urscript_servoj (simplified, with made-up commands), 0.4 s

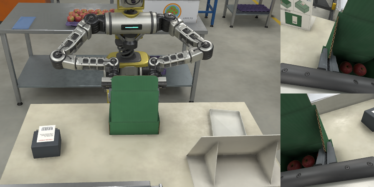R joints 63 40 -89 125 5 -90 92, 487 -133 161, 85 -10 -51, -12 -99 -1, 2. L joints 76 36 -101 121 10 -80 97, 503 91 162, 86 -4 -51, -4 -100 1, 2. Torso joints 417. Base. Camera 1730 -169 1062, -81 12 -57, 12 99 3
right: servoj([1.1064, 0.6985, -1.5452, 2.1757, 0.0924, -1.5756, 1.6122])
right: rq_move(250)
left: servoj([1.3347, 0.6259, -1.7678, 2.1059, 0.1781, -1.4027, 1.6951])
left: rq_move(250)
set_torso([0.417])
set_base([0.000, 0.000, 0.0000])

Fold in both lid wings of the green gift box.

right: servoj([0.9735, 0.6471, -1.7257, 2.1127, -0.4017, -1.6444, 1.7950])
right: rq_move(254)
left: servoj([1.1797, 0.5682, -1.9274, 2.0559, -0.3198, -1.5393, 1.9098])
left: rq_move(255)
set_base([0.000, 0.000, -0.0001])
